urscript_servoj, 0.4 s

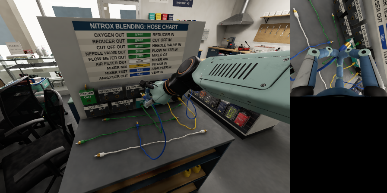R joints 7 -18 112 40 41 14, 460 51 287, 65 33 -69, 64 -73 25, 1, tips 0 -7 134, 5 5 128, -8 9 134. Torso joints 149. Base. Head -17 32. Camera 68 183 562, 81 -25 -52, -30 -95 0
servoj([0.1201, -0.3173, 1.9477, 0.6946, 0.7145, 0.2455])
rq_move(253)
set_thumb([0.000, -0.007, 0.134])
set_index([0.005, 0.005, 0.128])
set_middle([-0.008, 0.009, 0.134])
set_torso([0.149])
set_base([0.000, 0.000, 0.0000])
set_head([-0.3026, 0.5529])

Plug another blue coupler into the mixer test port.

servoj([0.2084, -0.2039, 1.9670, 0.5415, 0.6398, 0.3918])
rq_move(234)
set_thumb([0.000, 0.013, 0.117])
set_index([-0.010, -0.006, 0.113])
set_middle([0.015, -0.009, 0.109])
set_base([0.000, 0.000, 0.0001])
